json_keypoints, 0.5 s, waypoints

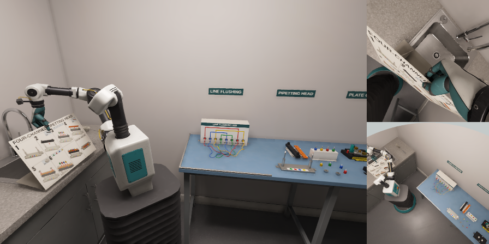R 342 -464 335, -47 35 -81, 65 -49 -58, 0, tips 17 39 124, 22 52 125, 4 50 125, -12 47 122, -27 48 109. Base. Camera 204 811 746, -50 -80 -34, -85 53 0
{"arm": {"points": [397.8, -505.9, 432.5, 335.4, -458.7, 340.9, 348.5, -468.4, 329.2], "thumb": [16.7, 38.9, 123.9], "index": [22.5, 51.9, 124.9], "middle": [4.0, 50.1, 124.9], "ring": [-11.7, 47.3, 121.6], "little": [-27.1, 48.1, 109.1]}, "base": [0.0, 0.0, 0.000]}

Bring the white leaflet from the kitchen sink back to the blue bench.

{"arm": {"points": [376.6, -490.0, 447.3, 312.7, -442.1, 357.2, 325.9, -451.8, 345.0], "thumb": [20.0, 70.7, 106.4], "index": [19.6, 35.7, 117.0], "middle": [4.8, 41.7, 120.3], "ring": [-11.9, 43.8, 119.9], "little": [-27.4, 48.7, 109.7]}, "base": [-0.2, 0.1, 0.000]}
